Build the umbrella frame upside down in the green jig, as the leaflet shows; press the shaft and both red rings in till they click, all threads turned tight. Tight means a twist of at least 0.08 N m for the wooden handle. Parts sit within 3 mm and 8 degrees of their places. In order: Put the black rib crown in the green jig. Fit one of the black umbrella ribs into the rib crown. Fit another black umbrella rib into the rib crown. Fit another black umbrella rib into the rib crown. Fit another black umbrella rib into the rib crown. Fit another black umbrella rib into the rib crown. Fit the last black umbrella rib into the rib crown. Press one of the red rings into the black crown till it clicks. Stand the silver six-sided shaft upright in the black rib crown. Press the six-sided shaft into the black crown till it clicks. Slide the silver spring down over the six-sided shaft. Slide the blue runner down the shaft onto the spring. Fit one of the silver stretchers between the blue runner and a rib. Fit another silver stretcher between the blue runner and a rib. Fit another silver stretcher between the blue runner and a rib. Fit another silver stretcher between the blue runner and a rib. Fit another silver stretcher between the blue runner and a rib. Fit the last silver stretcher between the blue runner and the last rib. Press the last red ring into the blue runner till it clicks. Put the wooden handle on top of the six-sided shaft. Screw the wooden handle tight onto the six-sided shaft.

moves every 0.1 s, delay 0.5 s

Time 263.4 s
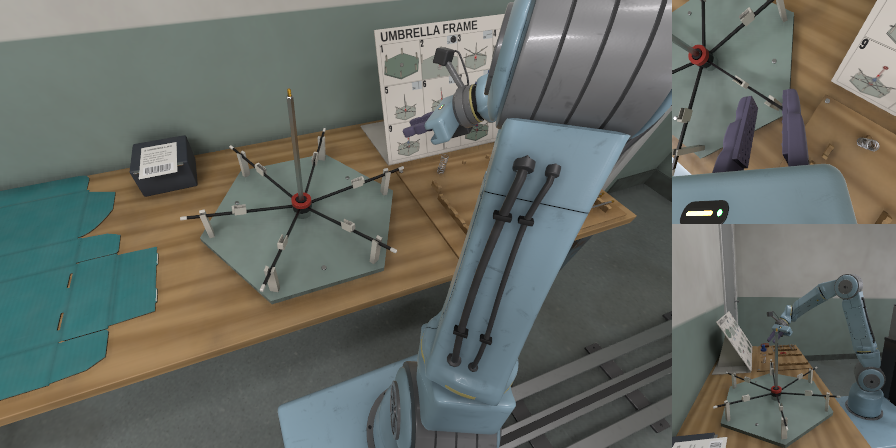C549 R541592394436563544557500582025e540523307

R526529514492514494500
R514521510495509496500
R506512505497504498500
hold
hold
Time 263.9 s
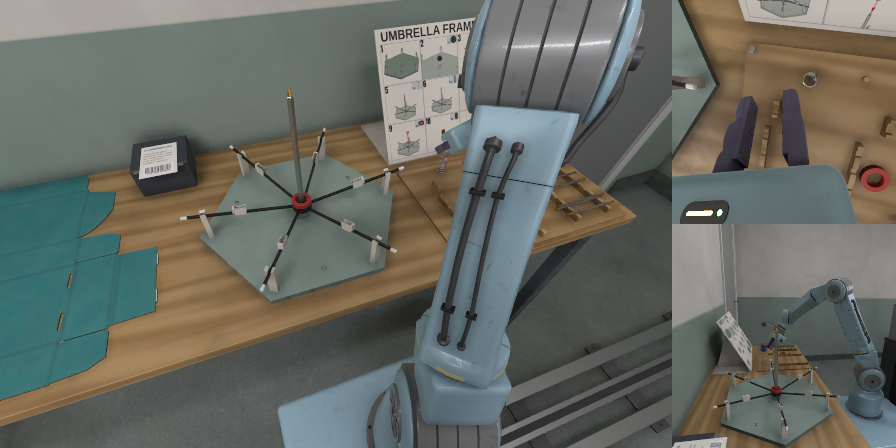C549 R564609402468582547583500556025e539528319

hold
R496508505
R494516509
R493520510
R494517507
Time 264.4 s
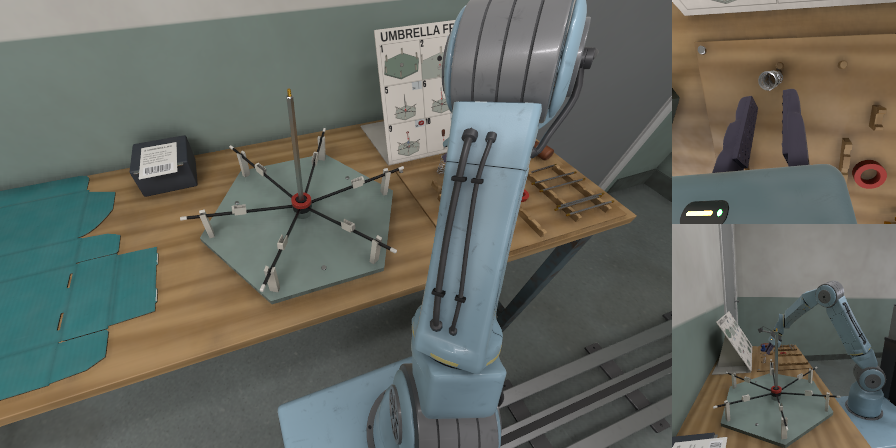C549 R568615404475586545587500549025e538531324

R495511504
R497506501500500501500
hold
hold
R499499500
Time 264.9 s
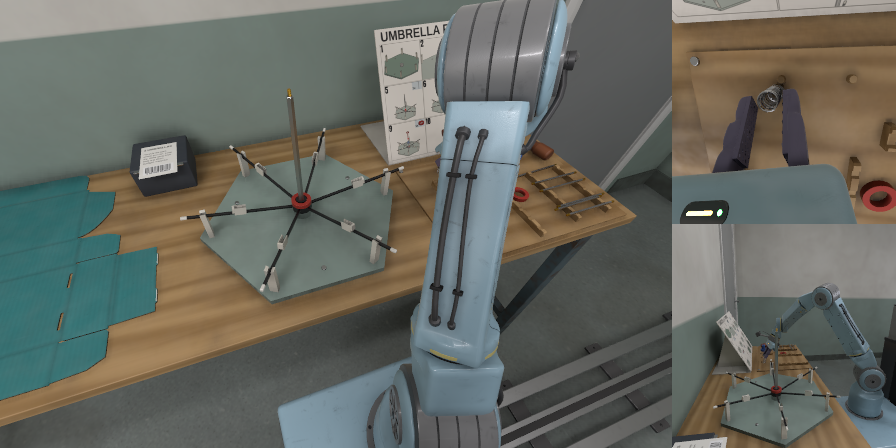C549 R565623408475586545587500549025e538534329

R499500500500500500475
R500500500
hold
hold
hold
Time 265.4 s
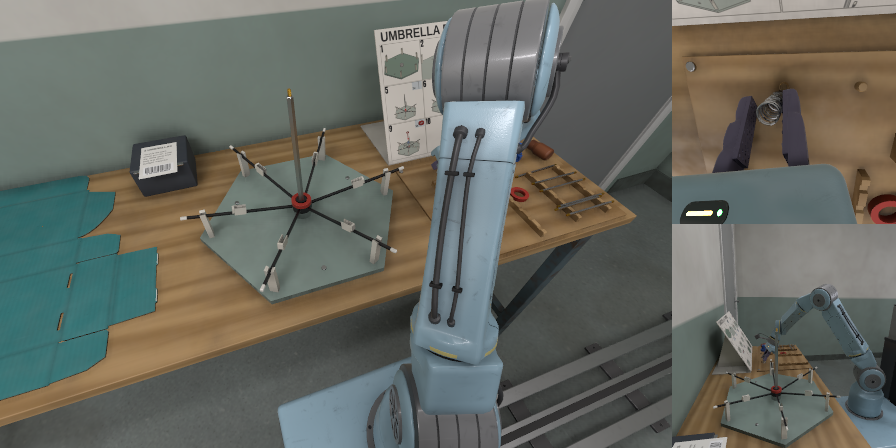C549 R564624408474586545587501549025e538534330

hold
hold
hold
R497487499500498500500
R492473497500496500500
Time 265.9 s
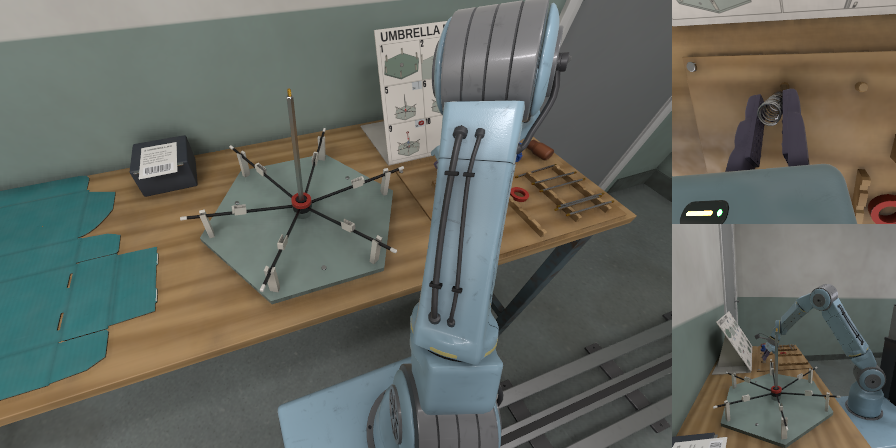C549 R564624408474586545587501549017e538534330

R481464492500489500500
R469461489499481500500
R462462485499476500500
R459465483500474500500
R458466482500473500500
R457467483500473500500
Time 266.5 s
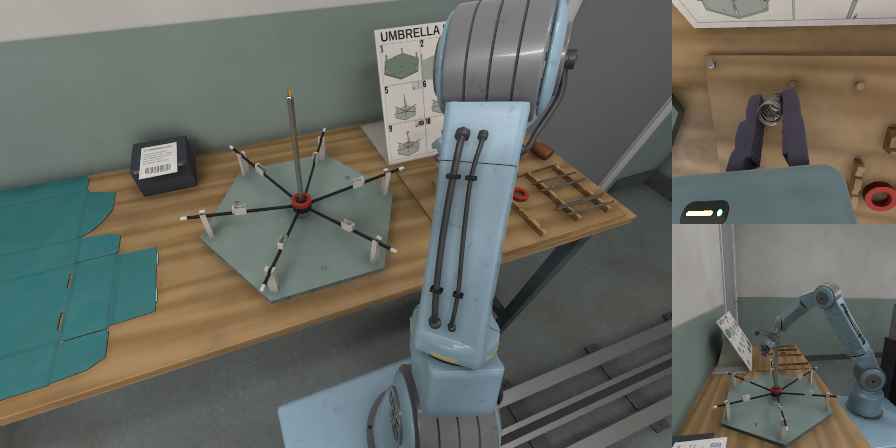C549 R560614407471586543583501556017e537531325

R457468483500473500500
R457467482500473500500
R457467482499473501500
R458468482499472501500
R458468482500472500500
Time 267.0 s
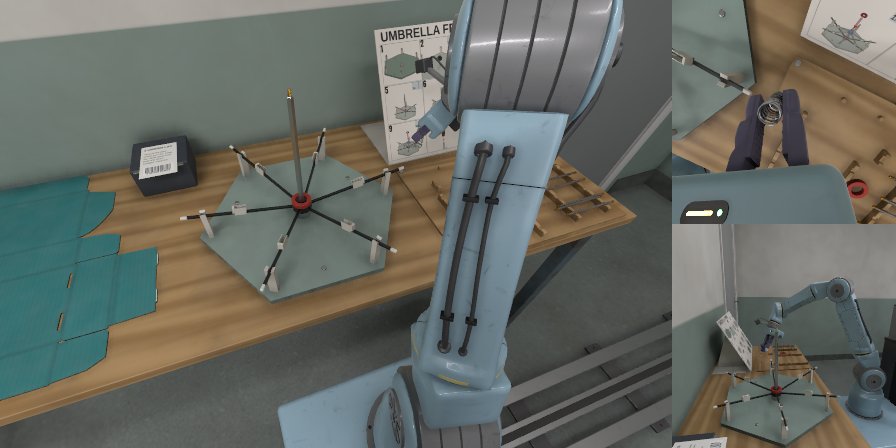C549 R539595398455586525548500588017e535525312

R458467481500473500500
R458467482500473500500
R459468482500473501500
R459468482499473501500
R459468482499473500500
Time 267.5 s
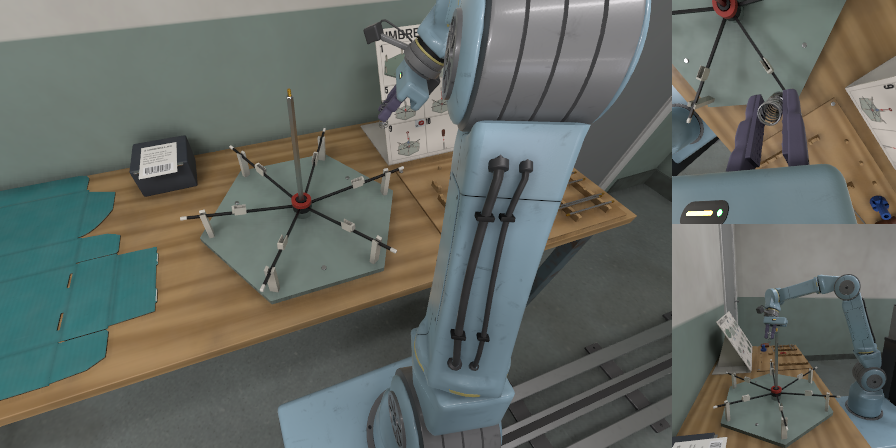C549 R516577388449586499500500600017e532523307

R459469482500472500500
R460473482500473501500
R467483486500478501500
R477495490500485500500
R489500495500492500500
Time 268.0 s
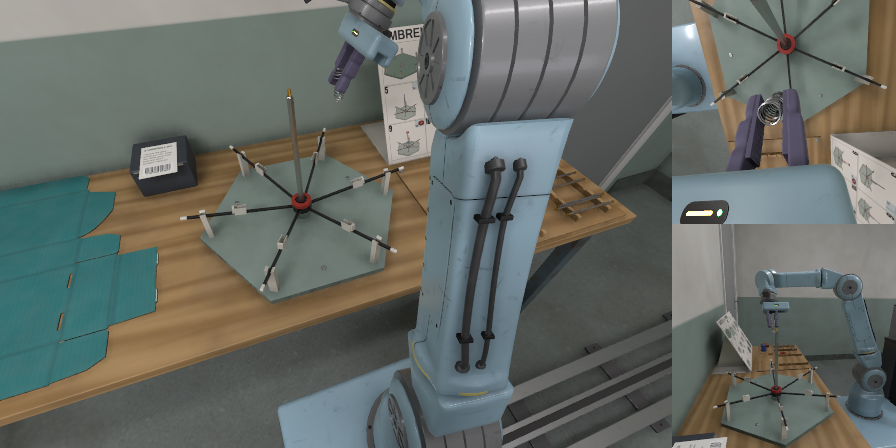C549 R494559378455586474451501587017e528524310

hold
R500500500
hold
R500502500
R500512500
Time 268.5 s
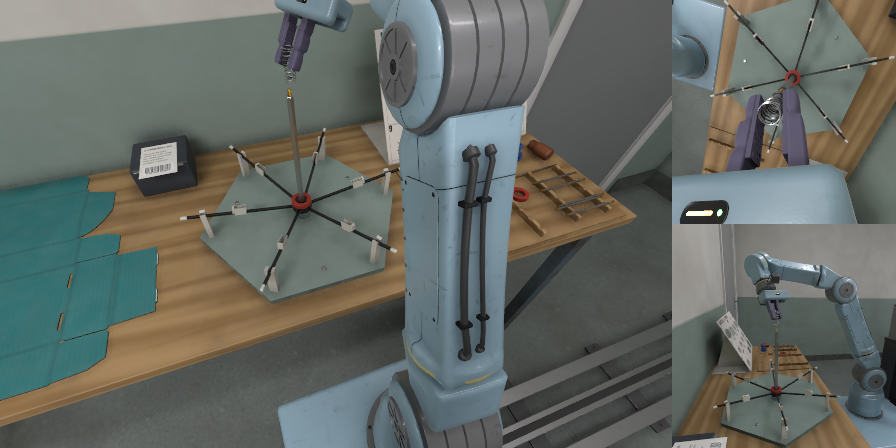C549 R480552371467586461424500565017e523527316

R500524500
R500535500
R500543500499500500500
R500545500
R500545500500500501500
R500545499
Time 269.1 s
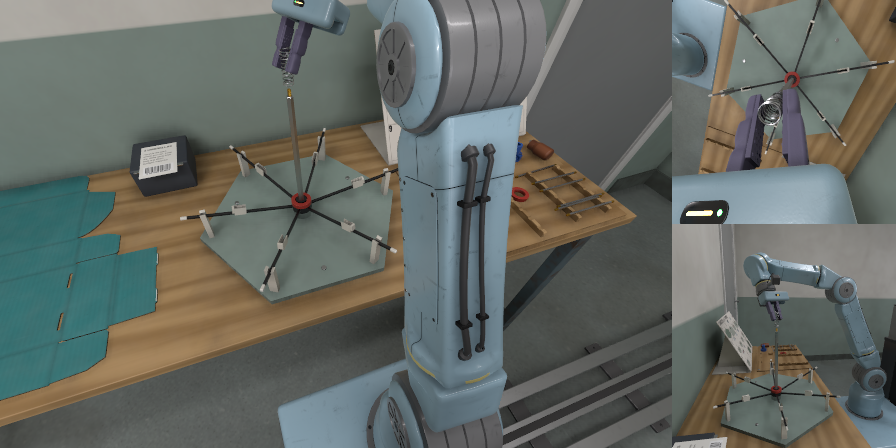C549 R480555371466586461424500565017e523527315

R501544500
R501545500500501500500
R500545500
R500544500
R500542500
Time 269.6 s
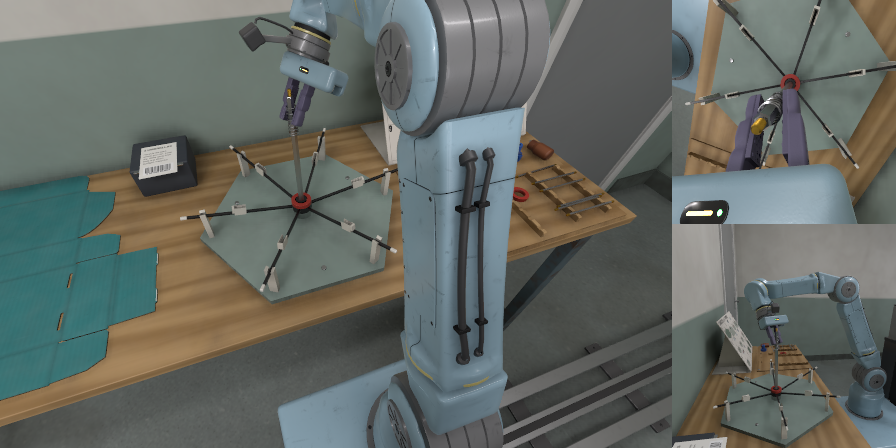C549 R479578371465585460424500565017e522526314

R501535500
R501524500
R500512500
hold
R500500500
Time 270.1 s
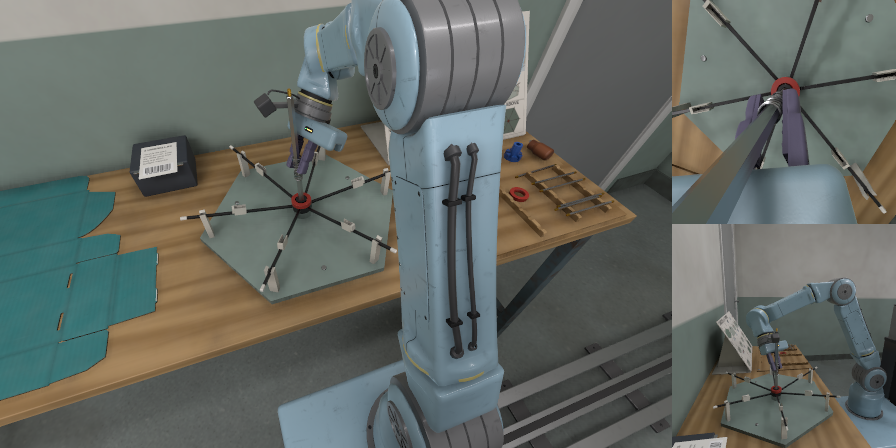C549 R480603370465585460424500565017e519529319

hold
R500500500500500500512
hold
hold
hold
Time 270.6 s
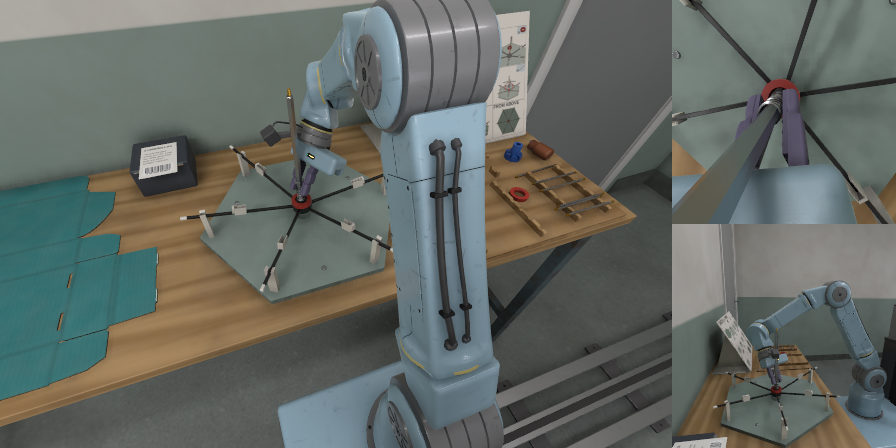C549 R480612370465585460424500566017e519530321

R500499500
R499496502
R500493506
R508491514
R519489521500501500500
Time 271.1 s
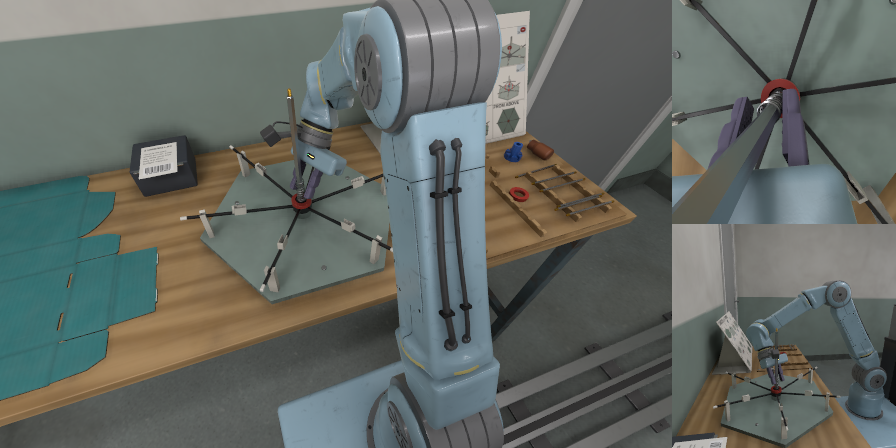C549 R480612370465585460424500566029e519530321

R530488526500504500500
R539488528500509500500
R548493526500516500500
R552498520500522500500
R553501516500526500500
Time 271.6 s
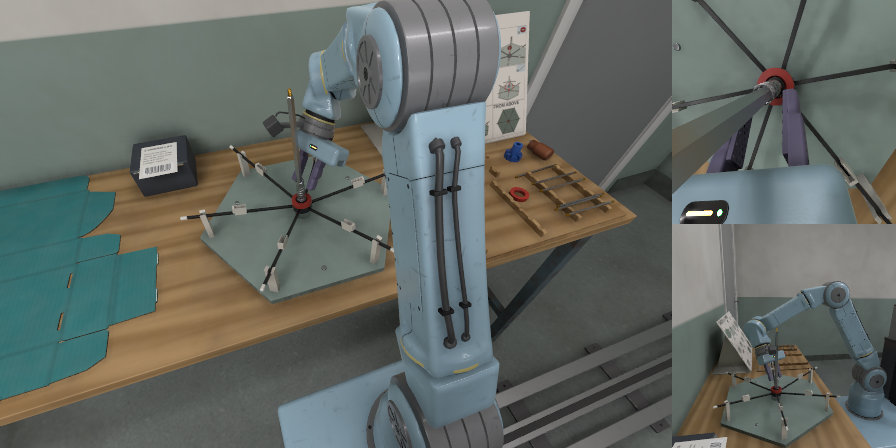C549 R483607376465585461425499566029e520531323

R553503515500526500500
R554504515500527500500
R555504514500527500500
R555503514500527499500
R555503515500527499500
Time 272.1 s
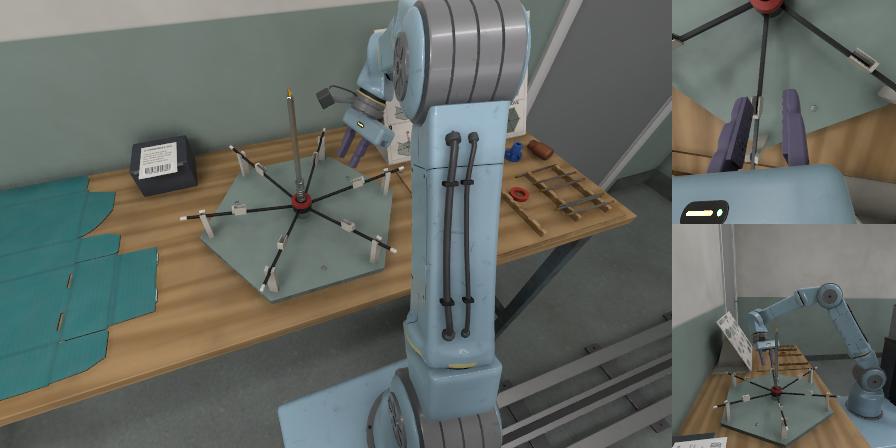C549 R508604389454585474450500586029e529532326

R555504514500527500500
R556504514500528500500
R556504514500528499500
R555503514500527499500
R555503514500527499500
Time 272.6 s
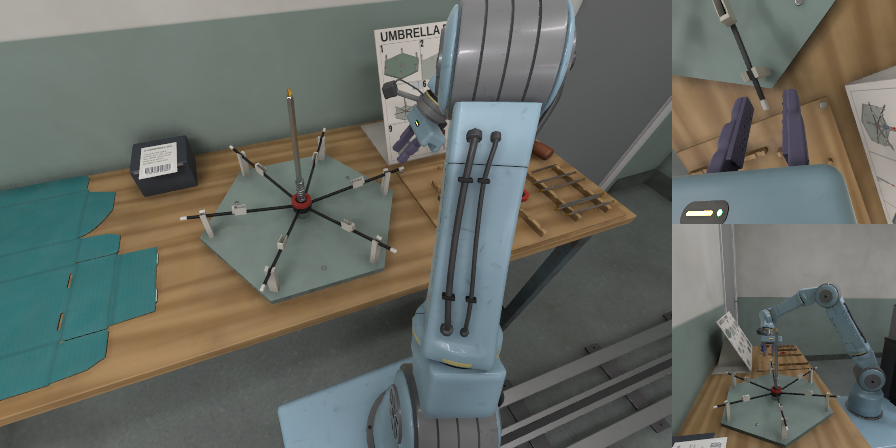C549 R538606397448585499498500600029e538532326

R556504514500527499500
R556504514501527500500
R557504514501527500500
R556504513500527499500
R556505514500527499500
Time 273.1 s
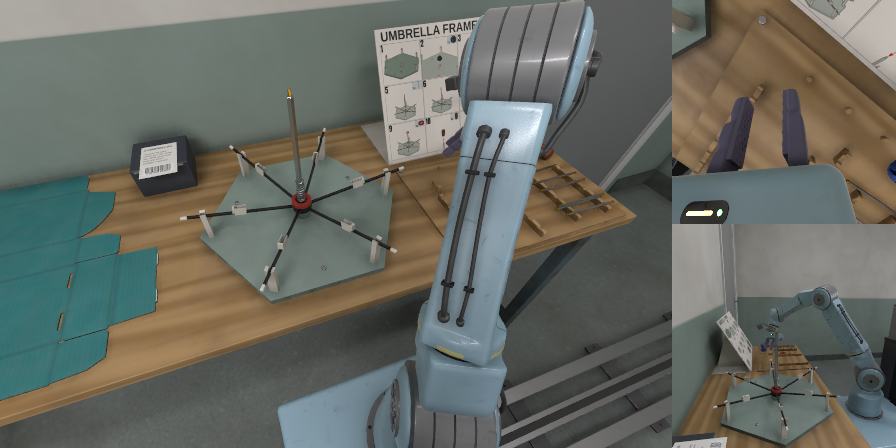C549 R568608405454586524548501588029e546535331

R557507515500527500500
R552508515500525500500
R540511514500519500500
R525512513500513499500
R512508507500507499500
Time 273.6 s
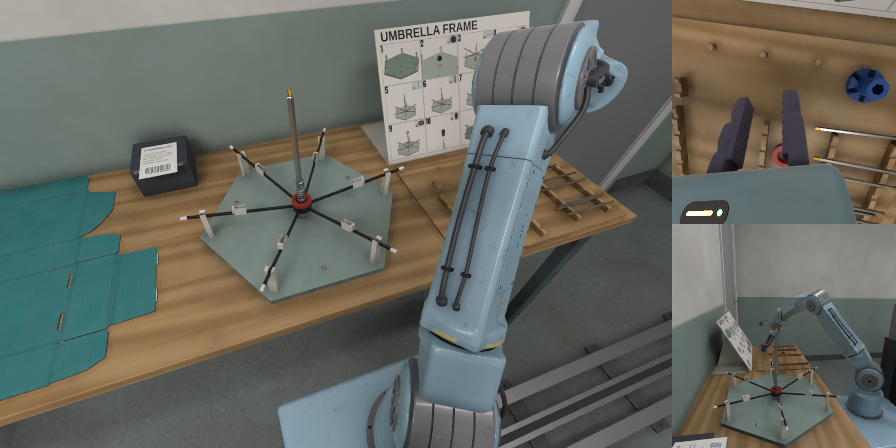C549 R599611412473586543585500553029e554543339

R503503503
hold
hold
R498508505
R496516510
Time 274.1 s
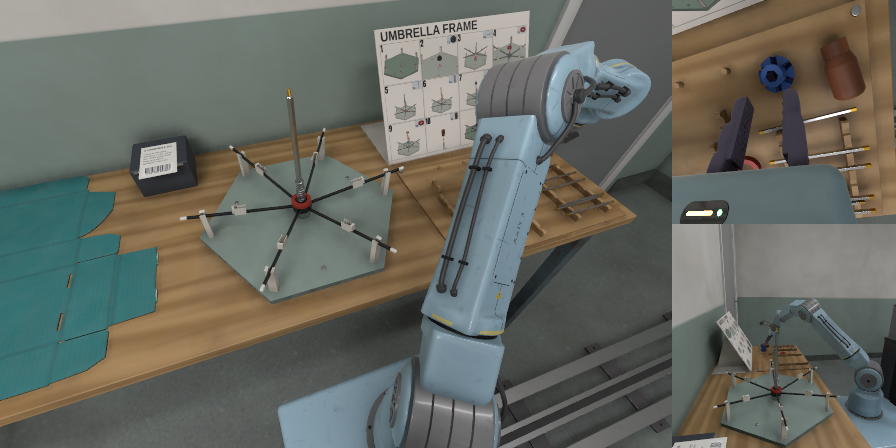C549 R617616419487586549597500525029e560552347

R496520512
R496516509501499500500e499511510
R496511506
R496506502501500499500
hold
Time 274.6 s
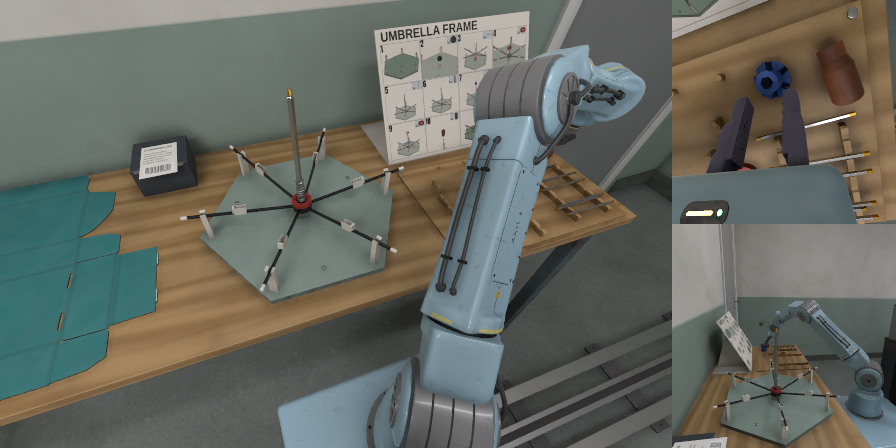C549 R616619421487586549597500525029e560554348

hold
hold
R500500500500500500471
hold
hold
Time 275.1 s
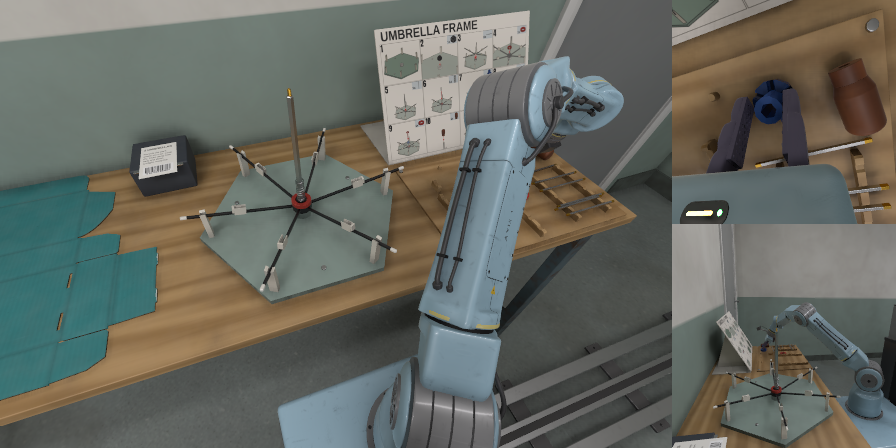C549 R615624424488586550597499525029e558557351

hold
hold
hold
hold
hold
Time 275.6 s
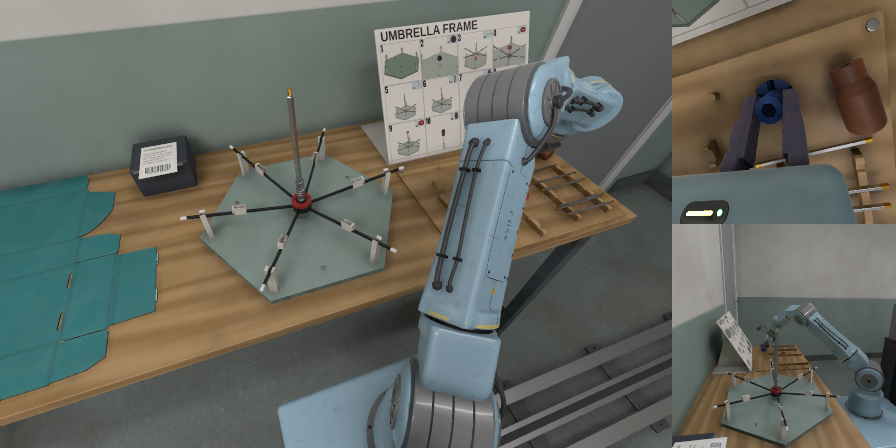C549 R615624424488586550597499525020e558557351

R497487499500499500500
R492474498500498500500
R480467493500493500500
R467468488500488500500
R457469485500485500500
R455473484499485501500
R453476484499484501500
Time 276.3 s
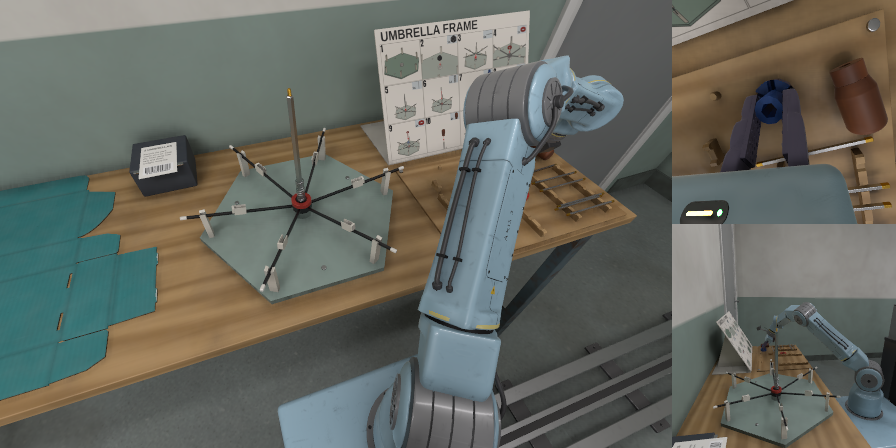C549 R614621423487586550597499526020e557554349

R452476483500483500500
R452477483500483500500
R453477483499484500500
R452476483499483501500
R453476483500483501500
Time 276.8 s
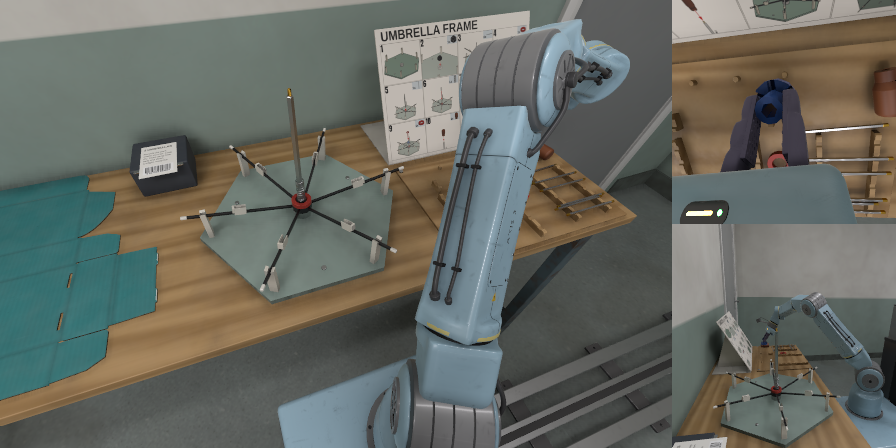C549 R594605416476585546588499547020e548540337

R453477483500484500500
R452477483499483500500
R453477483499483500500
R454477483500483500500
R454477483500484501500
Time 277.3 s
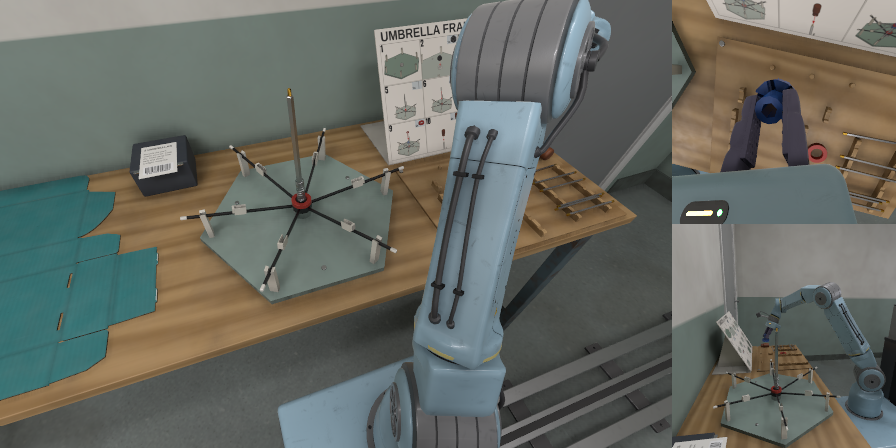C549 R569592407463585536569499572020e540530323

R454477483499484501500
R454477483499483500500
R453476483500483500500
R454477483500484500500
R454477482500484500500
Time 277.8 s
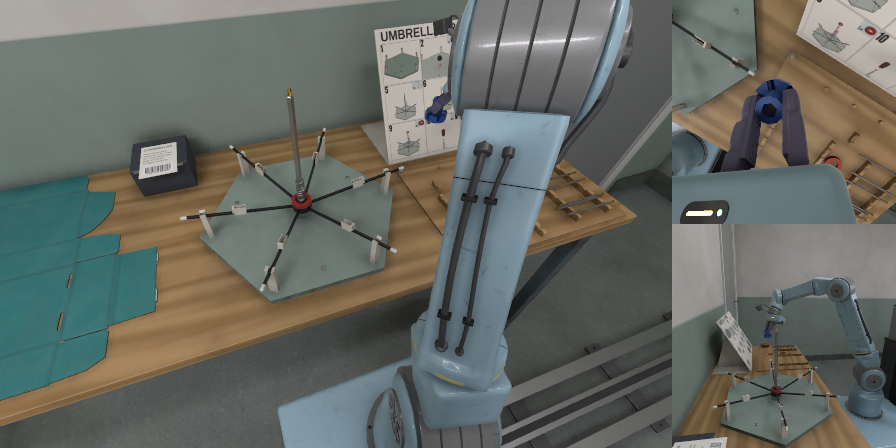C549 R544579397454586523544499590020e535524310

R454477483500484500500
R455477483500484501500
R454477482500483501500
R454478482499483500500
R454480483499483500500
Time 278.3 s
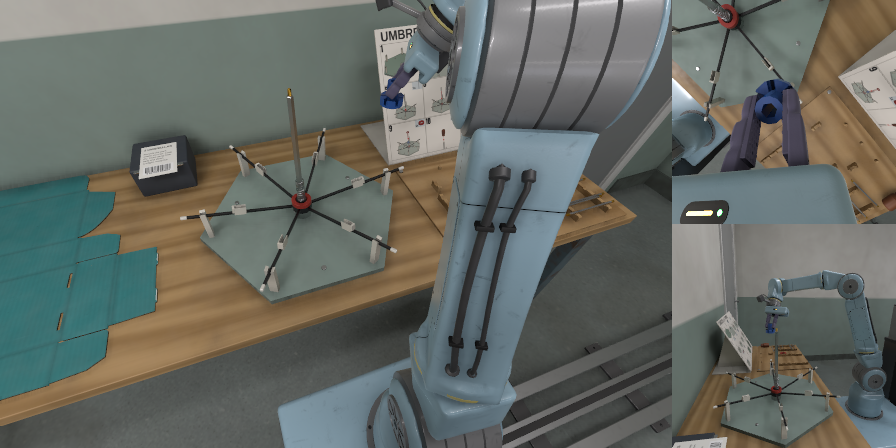C549 R519567388449586508515500599020e531522303

R456484484500484500500
R464492486500487500500
R475501490500491500500
R488503495
R496501498500499501500
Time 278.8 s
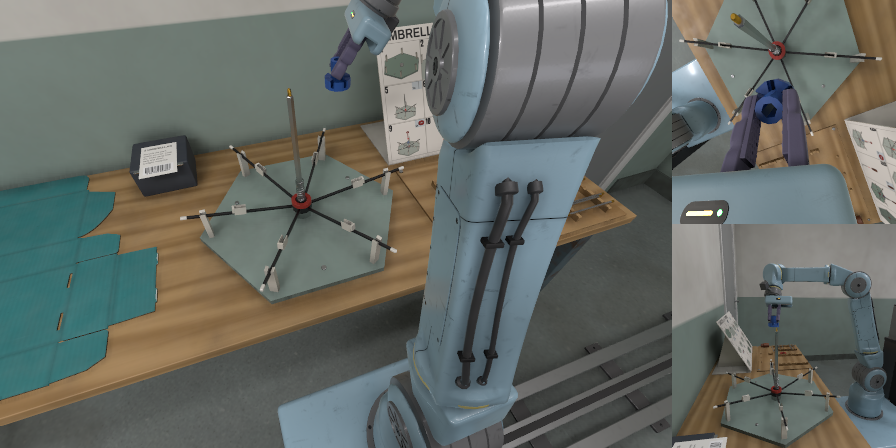C549 R494554378449586491484501599020e527522302

hold
hold
R501506501500502500500
R501512501500503501500
R500512500500503501500
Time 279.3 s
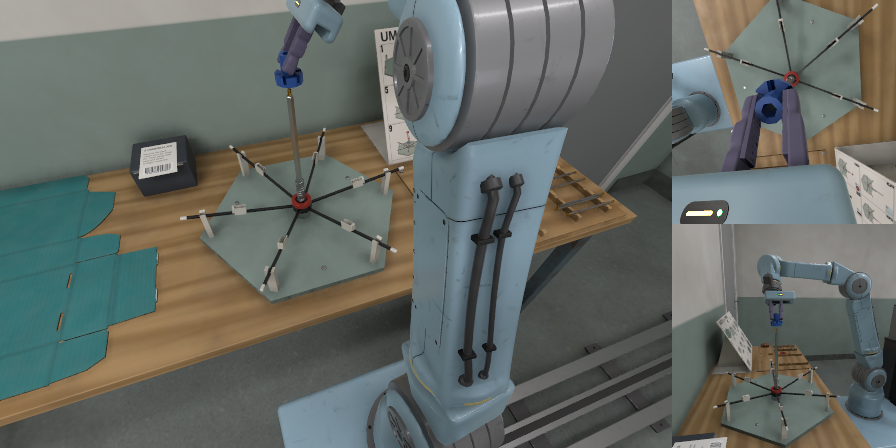C549 R480552372451586483467500594020e524522303

R500508500
R501506500
R501506501
R500505500
R500505500
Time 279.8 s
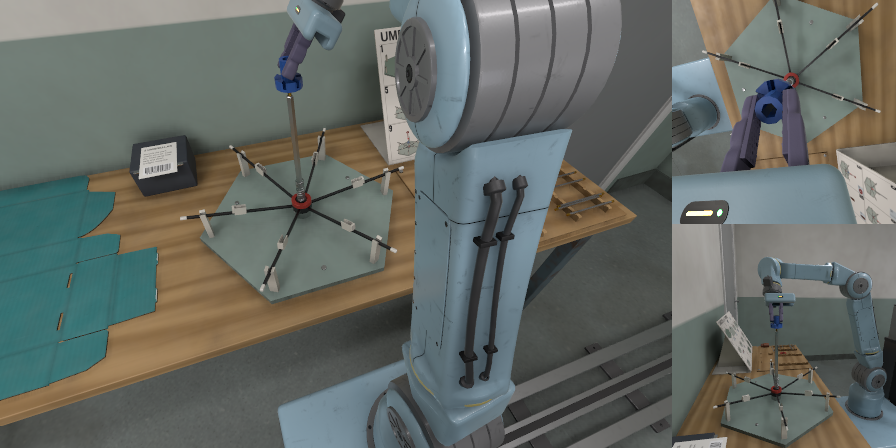C549 R480555373450585484470500595020e524522301

hold
hold
hold
R500512500500499500500
R500525500
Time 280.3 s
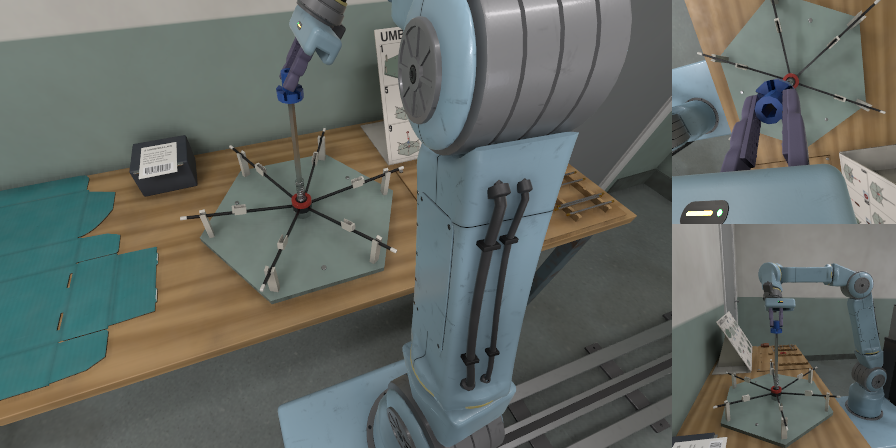C549 R480558373449585484471500596020e524522301

R500536500500499499500
R500542500500499499500
R499545500
R500546499500499500500
R500545499
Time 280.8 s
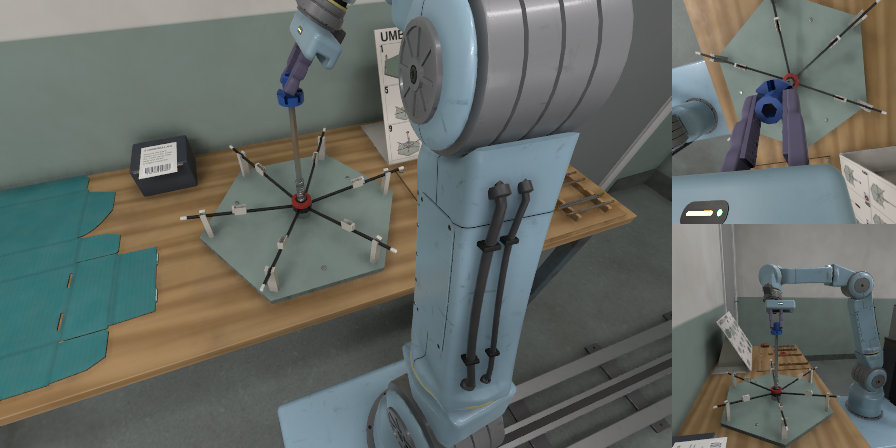C549 R480562373450585484470500595020e524522301

R500543500500499500500
R500534500500499499500
R500524500500499499500
R500513499
hold
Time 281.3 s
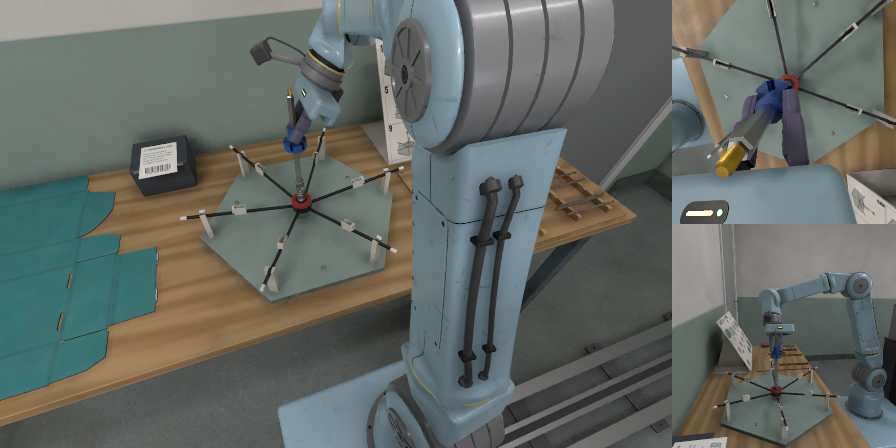C549 R480586372450585483468500595020e523523304

hold
hold
R500500500500500500513
hold
hold
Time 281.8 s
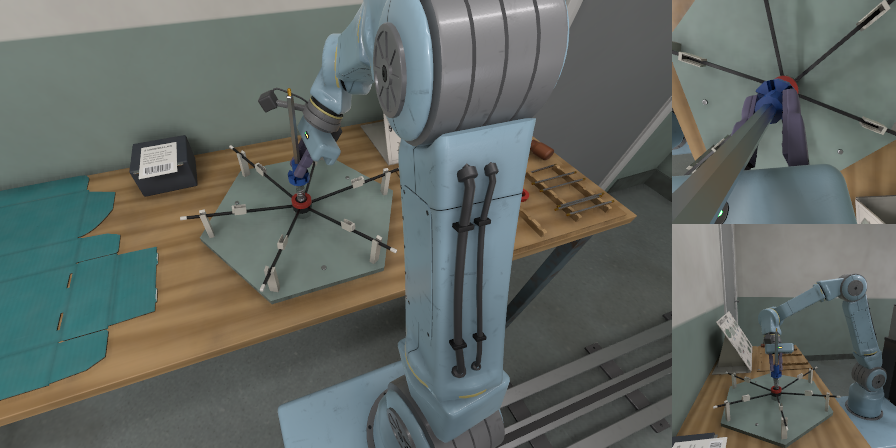C549 R480600372451585482467500594020e521524307

hold
R500499501
R501496503
R503493506
R512491508
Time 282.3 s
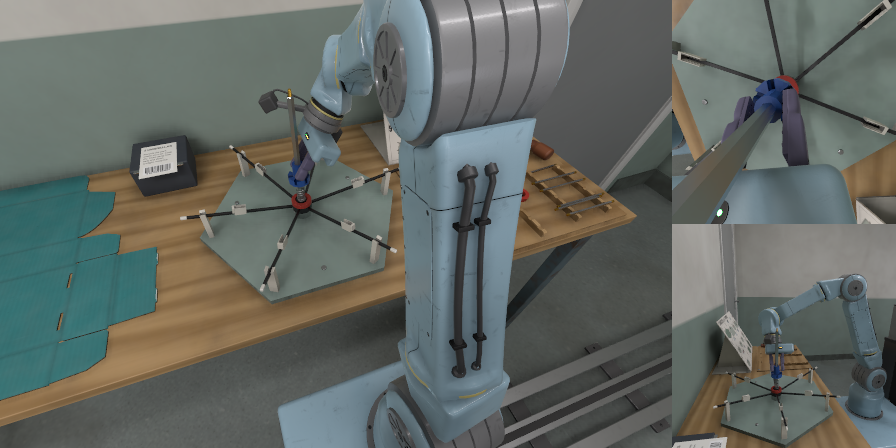C549 R480599372451585483467500594033e521524307

R524490509
R537488510
R545489510500500499500
R550495506501500497500
R553501502502500495500
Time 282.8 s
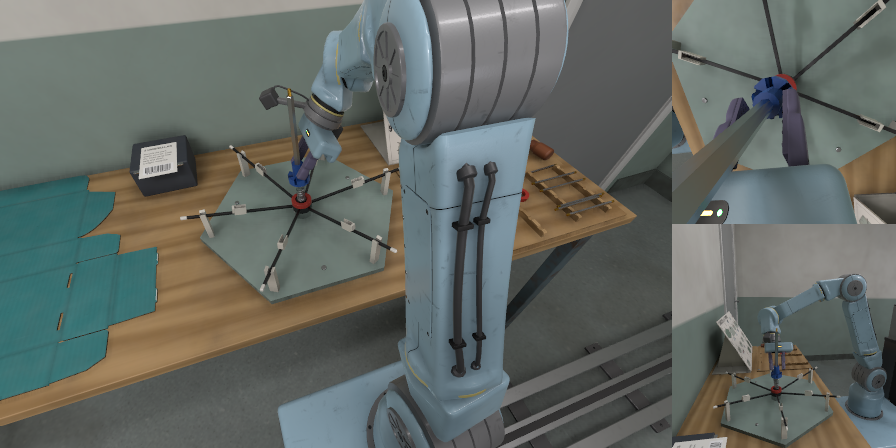C549 R481597374451586483467500594033e522524308

R554505498502500494500
R554508497502500494477
R554509497502500494500
R554509497502500493500
R553509496502500493500
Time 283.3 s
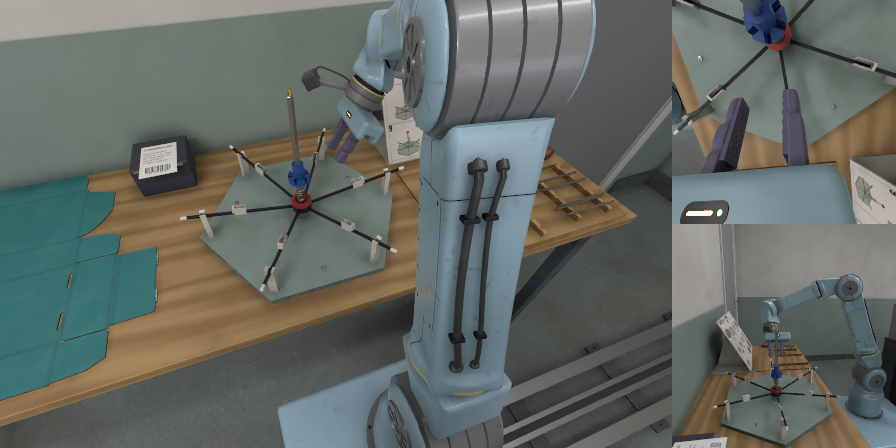C549 R504593378454587484467500594033e528524308

R553509496502500494500
R553509497502500494500
R553509497502500493500
R554509496502500493500
R553509496502500494500
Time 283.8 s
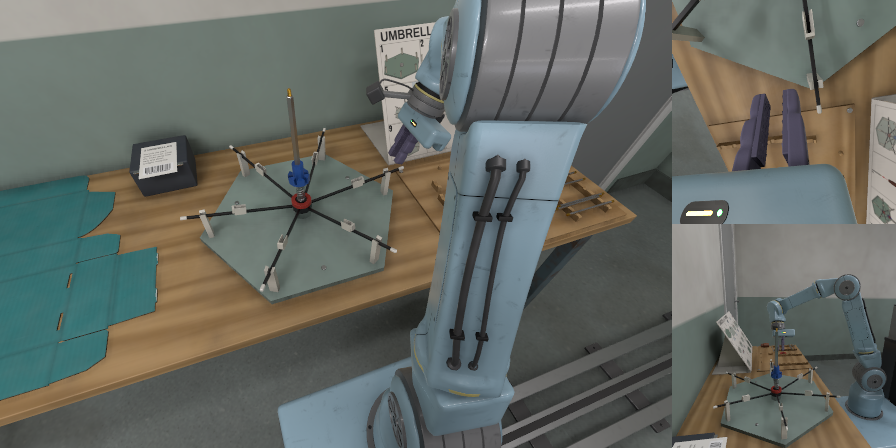C549 R533597377464592487467500594010e534523308

R553508496502500494500
R554509496502500493500
R553509497502500493500
R553509497502500494500
R553509496502500494500
